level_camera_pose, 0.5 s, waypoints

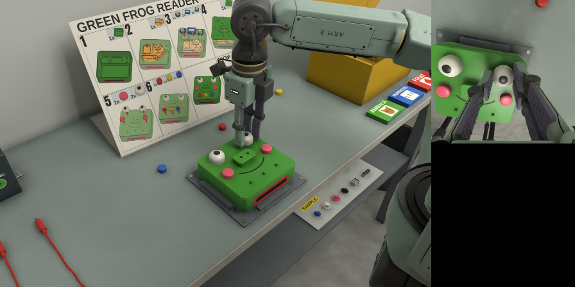R 58 477 611, 0 100 0, 62 0 78, 30. Camera 555, -1 64 77, 100 1 0
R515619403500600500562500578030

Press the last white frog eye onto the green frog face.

R515623403500600500562500578019
